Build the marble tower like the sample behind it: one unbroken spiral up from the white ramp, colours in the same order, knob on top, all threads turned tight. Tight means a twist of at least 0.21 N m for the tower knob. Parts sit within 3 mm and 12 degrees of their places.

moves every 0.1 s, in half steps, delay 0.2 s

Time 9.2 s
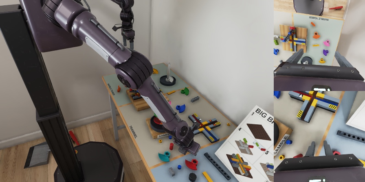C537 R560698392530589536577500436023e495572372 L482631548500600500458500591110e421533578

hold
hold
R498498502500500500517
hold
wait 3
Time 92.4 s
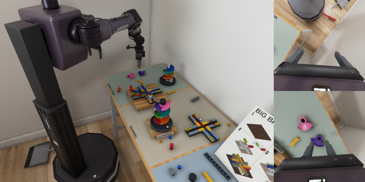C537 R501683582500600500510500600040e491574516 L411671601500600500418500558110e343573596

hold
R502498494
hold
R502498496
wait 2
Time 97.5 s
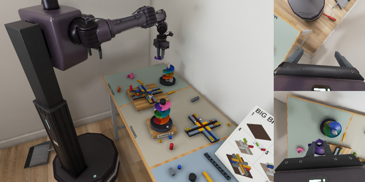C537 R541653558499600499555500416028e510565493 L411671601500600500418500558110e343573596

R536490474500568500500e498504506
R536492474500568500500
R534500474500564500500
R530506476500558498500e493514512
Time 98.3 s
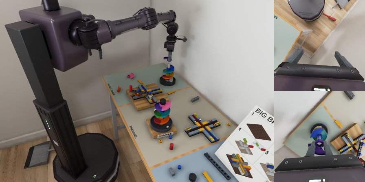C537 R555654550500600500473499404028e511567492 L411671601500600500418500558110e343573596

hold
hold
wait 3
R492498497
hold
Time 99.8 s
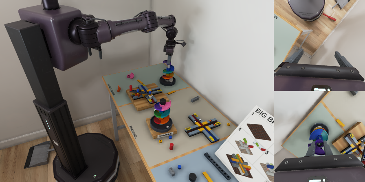C537 R555662550500600500473500404028e512571491 L411671601500600500418500558110e343573596

R494522496500500500512
R496512496
hold
hold
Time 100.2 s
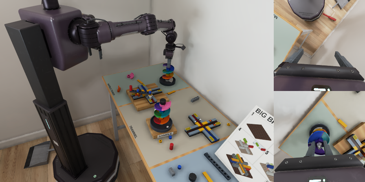C537 R555667550500600500473500404028e511574493 L411671601500600500418500558110e343573596

hold
hold
R496498498
hold
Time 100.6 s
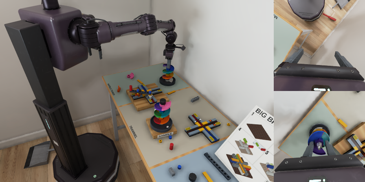C537 R554667550500600500473500404040e511574493 L411671601500600500418500558110e343573596

hold
R496498496
hold
R496496496
R496482496
R496466498
R492448497
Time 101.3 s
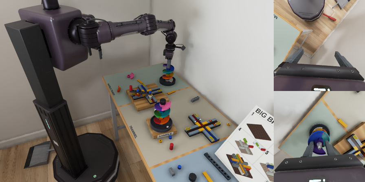C537 R554666550500600500473500404040e511573492 L411671601500600500418500558110e343573596

R484440499498496500500
R458454505498488500500
R429478513500480500500
R409500518500474500500
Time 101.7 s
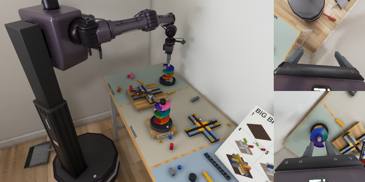C537 R550655551501600500477500403040e513567489 L411671601500600500418500558110e343573596

R400514521500470500500
R396524521500468500500e493500516
R396532521500470502500
R400534521500470502500
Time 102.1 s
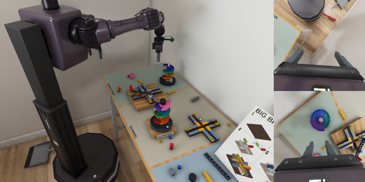C537 R529658556501600500499500400040e513566487 L411671601500600500418500558110e343573596

R400538521500470500500
R400540521500470500500
R402542519500470502500
R404544521500470502500
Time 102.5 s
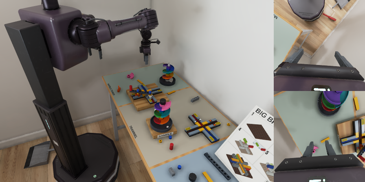C537 R507667561501600499522499402040e511569493 L411671601500600500418500558110e343573596

R406546520500472500500
R411548518502474500500e466522550
R421546515502476500500
R445536510500482500500
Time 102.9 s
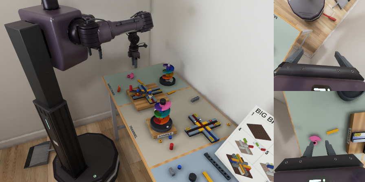C537 R487677566500600500542499409040e505574503 L411671601500600500418500558110e343573596

R470524506500490500500
R488512501
hold
hold
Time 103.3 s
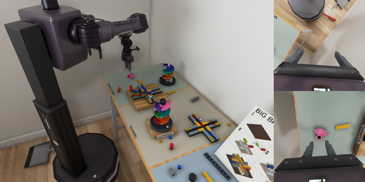C537 R478683569501600499551499414040e500577508 L411671601500600500418500558110e343573596

R500498496
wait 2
R502498498
R504500498
hold
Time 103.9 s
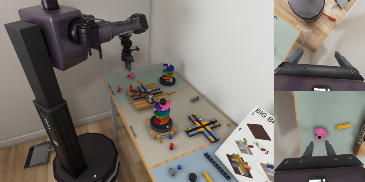C537 R478683568501600500550499414040e500577508 L411671601500600500418500558110e343573596

hold
R500498496
hold
R500502498
R500512498
R500526496502500502500
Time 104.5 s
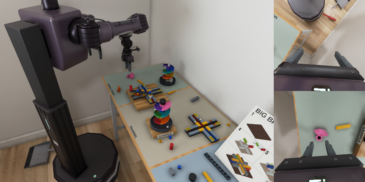C537 R479684568501600500550499414040e500578507 L411671601500600500418500558110e343573596

R500542496
R500548496500498500500
R498542496
R500532498
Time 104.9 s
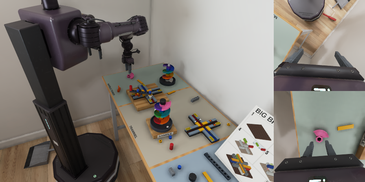C537 R479691568500600500551500414040e499583508 L411671601500600500418500558110e343573596

R500524498
R500516496
hold
hold
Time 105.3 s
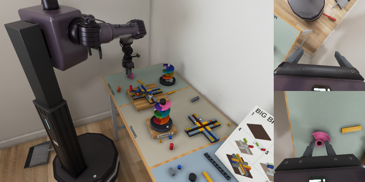C537 R479698568500600500551500414040e497586509 L411671601500600500418500558110e343573596

R500498498500500500484
hold
hold
hold
hold
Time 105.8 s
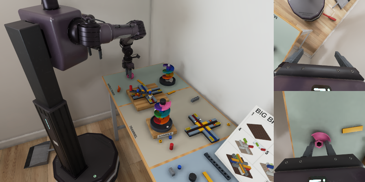C537 R479698568500600500551500414028e497586509 L411671601500600500418500558110e343573596

hold
R498498498502500500495
hold
hold
R500482498
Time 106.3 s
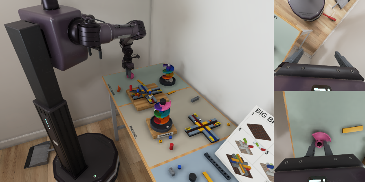C537 R479698568500600500551500414028e497586509 L411671601500600500418500558110e343573596

R500460496498502500500
R502436496
R506422496500504500500
R523420492500516500500
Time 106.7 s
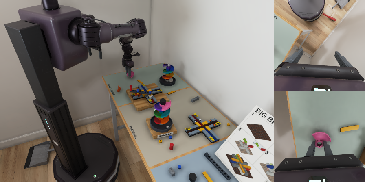C537 R479690568500600500550500414028e499582508 L411671601500600500418500558110e343573596

R543426487500530500500e526462476
R559436482500542500500e526468468
R569444481500548500500e524476466
R573452481500550500500
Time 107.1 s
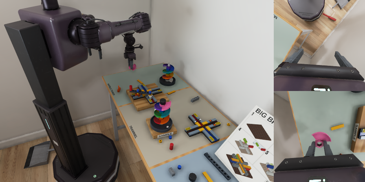C537 R488674566500600500531500405028e506573501 L411671601500600500418500558110e343573596

R573456481500552500500
R574460479500554500500e514482475
R576462479500554500500e509476481
R576464479500554500500e507484484
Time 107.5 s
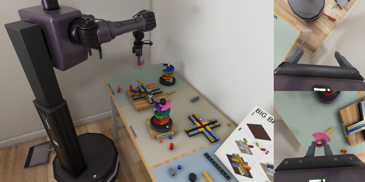C537 R504664562500600500491500400028e511569493 L411671601500600500418500558110e343573596

R576468479500554500500e507492484
R576470479500554500500e503484490
R576472479500556500500e498482500
R577474481500556500500
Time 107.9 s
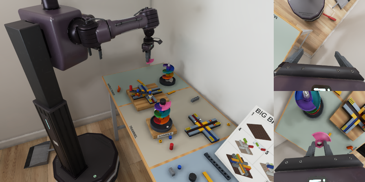C537 R521657558500600500451500413028e513565488 L411671601500600500418500558110e343573596

R578476479500554500500
R576480479500554498500e495496510
R576486479498556498500e491500519
R571492481500554500500e488512529
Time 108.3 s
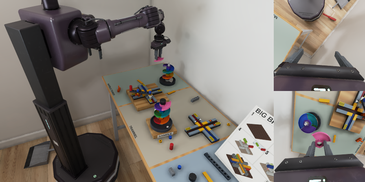C537 R539652554500600500419500441028e513563487 L411671601500600500418500558110e343573596

R564502480500548500500
R545510487500534498500
R525516492500518498500
R508512495
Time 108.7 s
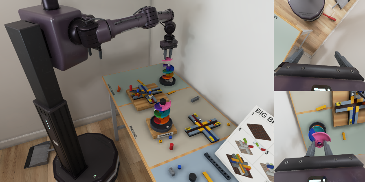C537 R553653551500600500404500473028e512566491 L411671601500600500418500558110e343573596

R498502496500502500500
hold
hold
hold
